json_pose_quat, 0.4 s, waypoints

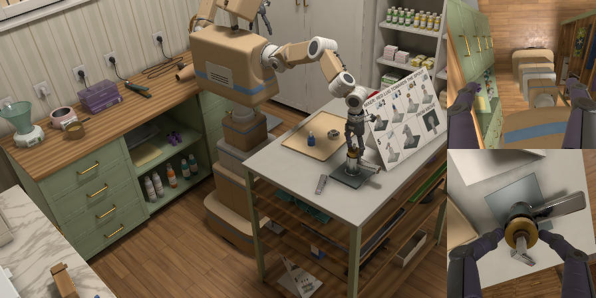R -114 -760 974, -1 0 -100, -46 -89 1, 48, tips 0 -33 146, 0 32 147. L 322 128 1147, 0 0 -100, 0 -100 0, 126, tips 0 75 146, 0 -74 147. Base. Camera -1322 -1505 2035, 49 65 -58, 72 -68 -14
{"right": {"position": [-0.114, -0.760, 0.974], "rotation": [0.003, 0.972, -0.234, -0.003], "gripper": 0.048, "thumb": [0.000, -0.033, 0.146], "index": [0.000, 0.032, 0.147]}, "left": {"position": [0.322, 0.128, 1.147], "rotation": [0.000, -1.000, -0.001, 0.001], "gripper": 0.126, "thumb": [0.000, 0.075, 0.146], "index": [0.000, -0.074, 0.147]}, "base": [0.000, 0.000, 0.000]}

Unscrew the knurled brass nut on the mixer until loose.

{"right": {"position": [-0.114, -0.759, 0.975], "rotation": [0.004, 0.777, -0.630, -0.002], "gripper": 0.053, "thumb": [0.000, -0.034, 0.146], "index": [0.000, 0.034, 0.147]}}
